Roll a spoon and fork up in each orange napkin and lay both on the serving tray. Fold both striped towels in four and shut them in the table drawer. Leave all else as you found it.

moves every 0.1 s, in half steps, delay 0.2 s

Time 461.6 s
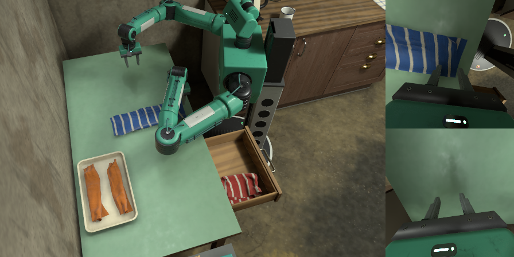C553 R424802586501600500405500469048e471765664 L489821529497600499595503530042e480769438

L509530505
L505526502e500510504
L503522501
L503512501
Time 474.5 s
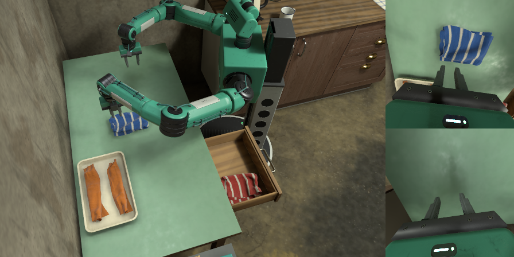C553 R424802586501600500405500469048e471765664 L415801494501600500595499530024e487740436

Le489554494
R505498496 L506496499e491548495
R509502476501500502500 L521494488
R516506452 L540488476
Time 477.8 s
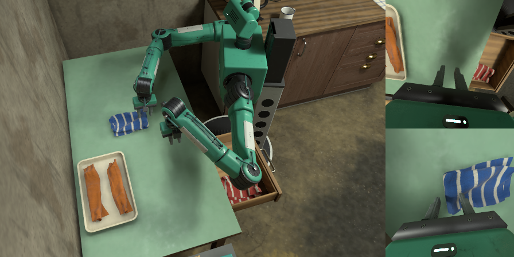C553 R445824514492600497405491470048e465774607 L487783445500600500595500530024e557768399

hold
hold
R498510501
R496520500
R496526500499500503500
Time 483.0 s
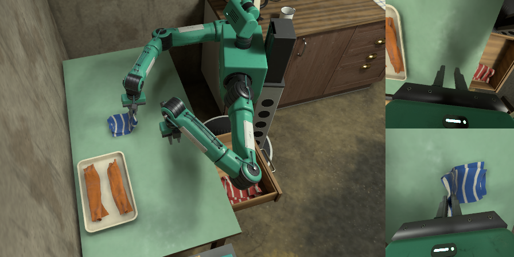C553 R430813509489599496405488470010e466767599 L486783445500600500595500530024e556768399

hold
R501498502
R501498502
hold
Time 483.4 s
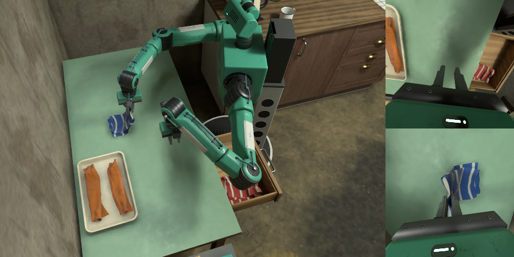C553 R428809509491600497405490469010e467766597 L486783445500600500595500530024e556768399

hold
hold
hold
R499466503e503476492
R495434504501500497500
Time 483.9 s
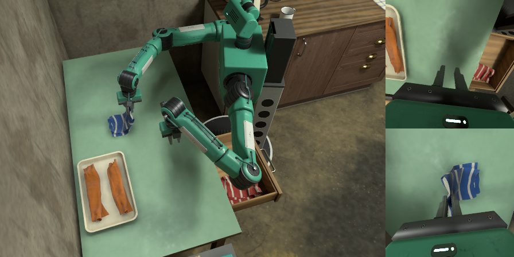C553 R428809509491600497405490470010e467766597 L486783445500600500595500530024e556768399

R500412509501500493500
R506412515502500490500
R510412522503504492500
R517416528503508492500e508442499
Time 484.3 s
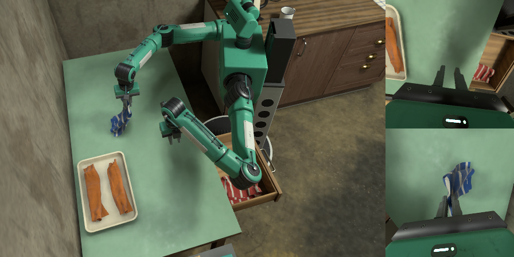C553 R427794510495600498405494469010e468757595 L486783445500600500595500530024e556768399

R527424536501514493500e504438524
R535436544502522495500e503442540
R540462552500528496500e496456556
R542486556499530498500e492478567
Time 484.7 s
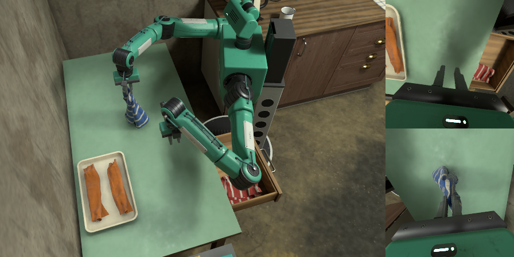C553 R432779517499600500402499479010e469745601 L486783445500600500595500530024e556768399

R545498557500532500500e490492568
R547500556500532500500
R547498556500532500500
R547498556499532498500
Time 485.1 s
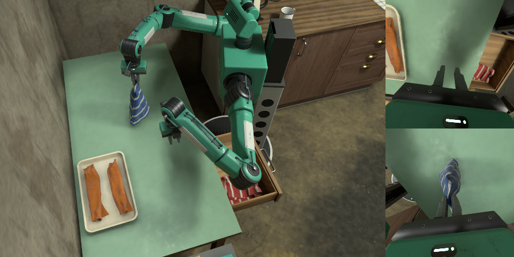C553 R441777528499600500400499502010e467741616 L486783445500600500595500530024e556768399

R547498556499534498500
R545498557500534500500
R545496557500532500500e506490559
R547496556500532500500
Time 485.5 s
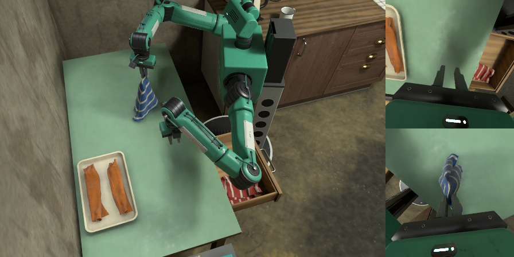C553 R450777540499600499403500526010e467741630 L486783445500600500595500530024e556768399

R547496556500532500500
R545498557501532497500
R545498557501532497500
R544498555500532500500
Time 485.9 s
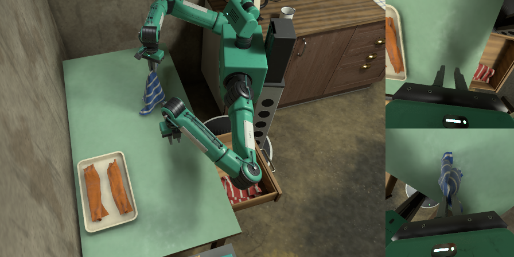C553 R459777551500600500412500547010e469739642 L486783445500600500595500530024e557768399

R547496556500532500500e520488555
R547496556500532500500
R547496556500532500500
R543498553500530500500
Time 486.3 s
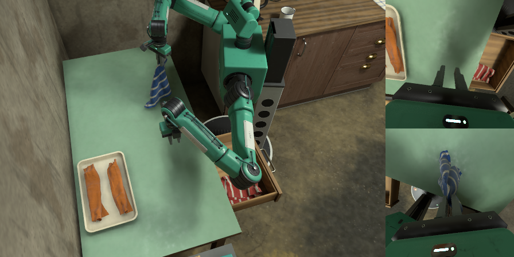C553 R468776563499600500426500567010e473737654 L486783445500600500595500530024e556768399

R537498545499526498500
R527498532499520498500
R514498518500512500500
hold
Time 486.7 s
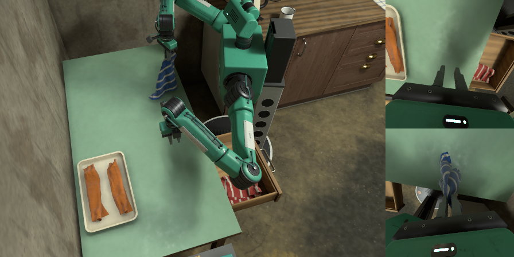C553 R476776572500600499440500580010e477736664 L486783445500600500595500530024e556768399

hold
R503498501
hold
hold
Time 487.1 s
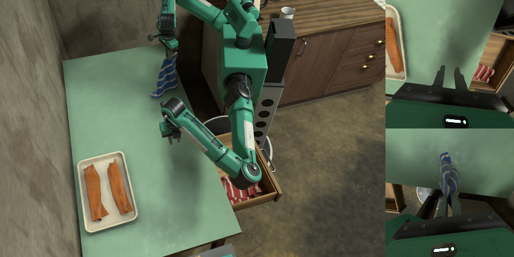C553 R476776572500600500441500581010e477736664 L486783445500600500595500530024e556768399

hold
hold
R503498503
hold
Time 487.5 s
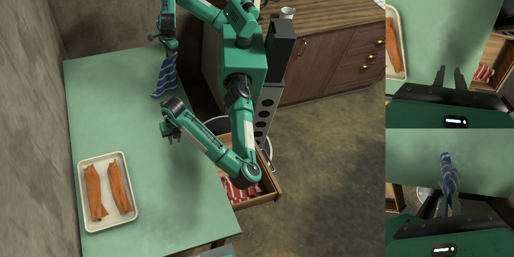C553 R476776572500600500441500581010e477736664 L486783445500600500595500530024e556768399

hold
hold
hold
hold
B500500505
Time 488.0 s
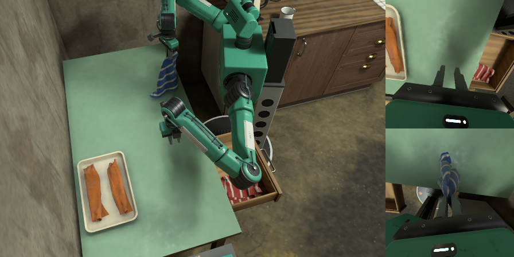C553 R476776572500600500441500581010e477736664 L486783445500600500595500530024e556768399

B500500513
B500500522
B500500530
B500500538
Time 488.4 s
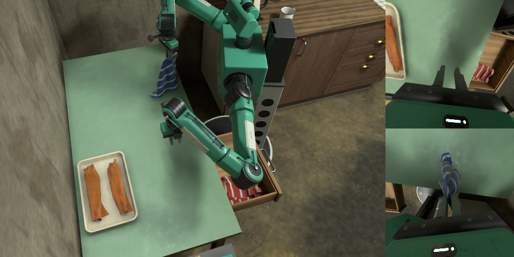C553 R476776570500600500439500580010e474736661 L489783443500600500595500533024e562768399

B500500546
B500500554
B500500561
B500500566
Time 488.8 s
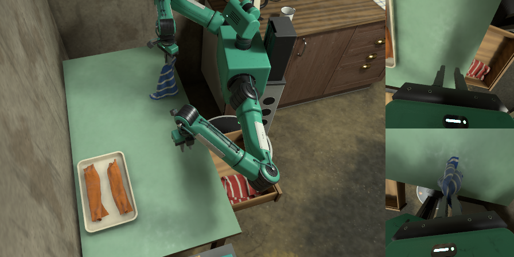C553 R476776560500600500432500573010e466736651 L501783434500600500591500542024e576768398

B500500571
B500500576
B500500580
B500500583
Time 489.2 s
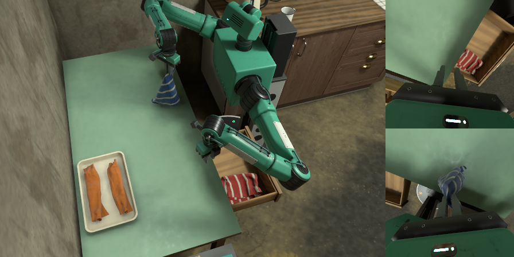C553 R478776538500600500418500557010e447736621 L530783421500600500580500560024e616768402

B500500585
B500500586
B500500586
B500500585
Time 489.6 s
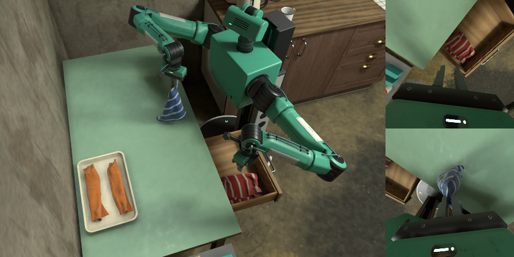C553 R487776514500600500406500535010e436736587 L566783413500600500563500578024e654768416

B500500584
B500500582
B500500578
B500500574
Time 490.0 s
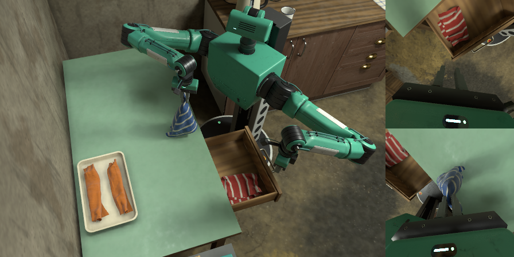C553 R499776495500600500401500514010e434736561 L598783414500600500545500589024e679768433

B500500569
B500500564
B500500558
B500500551
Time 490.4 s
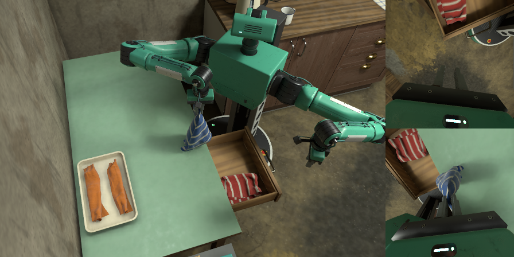C553 R517776478500600500400500490010e439736523 L633783423500600500522500598024e710768463

B500500543
B500500535
R499500503 B500500528
B500500519
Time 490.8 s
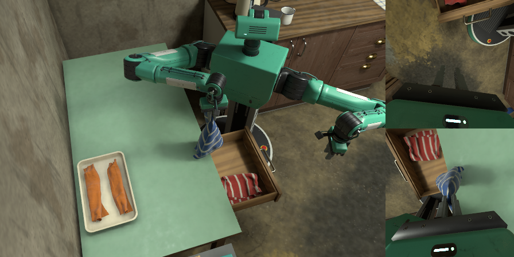C553 R530776470500600500403500476010e446736505 L652783432500600500508500600024e721768481

B500500510
hold
hold
hold
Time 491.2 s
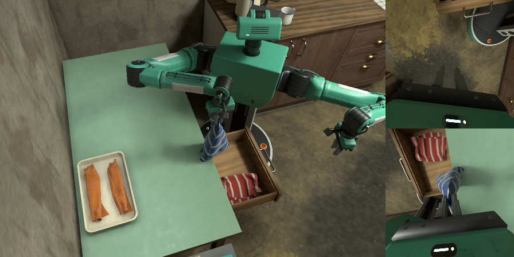C553 R534776468500600500404500471010e448736500 L658783436500600500503500600024e724768487

hold
hold
hold
hold
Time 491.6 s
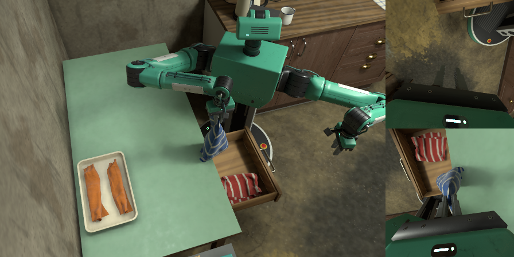C553 R534776468500600500404500471010e448736500 L658783436500600500503500600024e724768487

hold
hold
hold
hold
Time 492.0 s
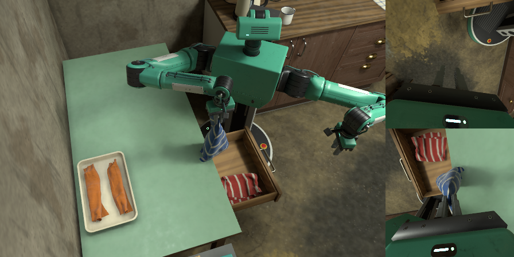C553 R534776468500600500404500472010e448736500 L658783436500600500503500600024e724768487

hold
R473474492500498500500
R444454481500496500500
R419460475502496499500e463500540
R407482473e460490553
R405490472e460494553
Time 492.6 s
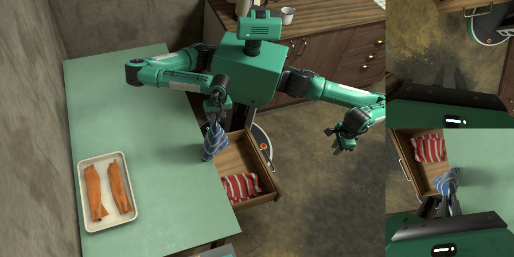C553 R527771465500600500405500470010e443736505 L658783436500600500503500600024e724768487

R405490472e463508545
R405492472e469512538
R406498471e475496542
R417510475e478498538
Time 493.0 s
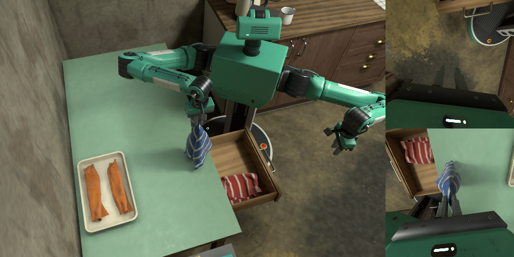C553 R507769459501600500405501469010e435736515 L658783436500600500503500600024e724768487

R435526483e481512526
R472548495498500505500
R510562507497500508500
R540566515496500511500
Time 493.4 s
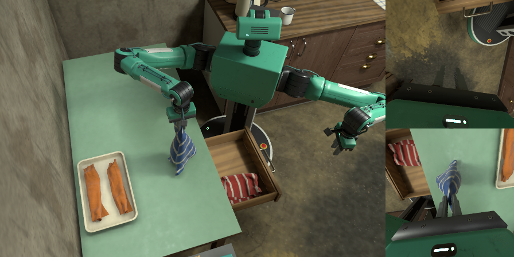C553 R492772453500600500405500469010e431738521 L658783436500600500503500600024e724769487

R552562519496500511500
R557562521497500508500
R557560521497500508500
R555556520497500508500e526502460
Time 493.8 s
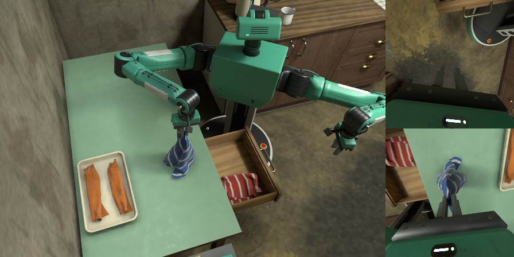C553 R500786456493600498405492469010e433741516 L658783436500600500503500600024e724769487

R550550519497500508500
R547546518497500508500
R547548518497500508500
R549548518497500508500
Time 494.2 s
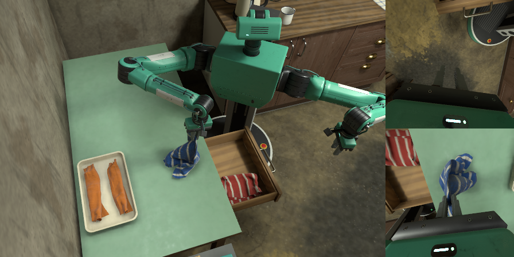C553 R511798460487599496406486470010e439741507 L658783436500600500503500600024e724768487

R549546518497498508500
R549542518497498508500
R549538518497500508500
R547538518498500505500
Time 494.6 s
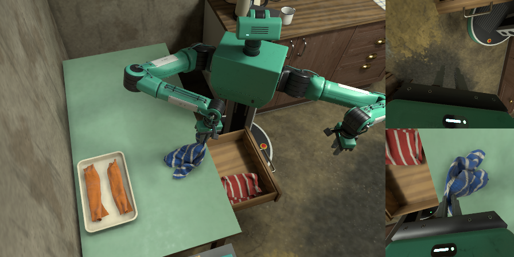C553 R522808463480598494407479470010e447743498 L658783436500600500503500600024e724768487

R547536517498500505500e551504458
R547536518498500505500e549508459
R547532517498500505500e552512460
R529520511e533510475
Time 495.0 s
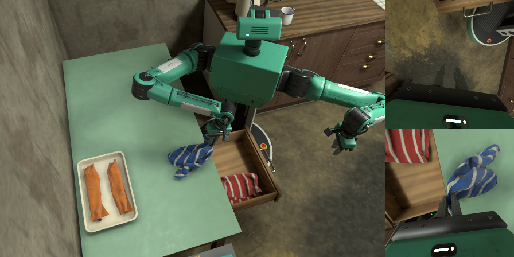C553 R532816466475597492408474470010e458745488 L658783436500600500503500600024e724768487

R510508507
hold
hold
hold
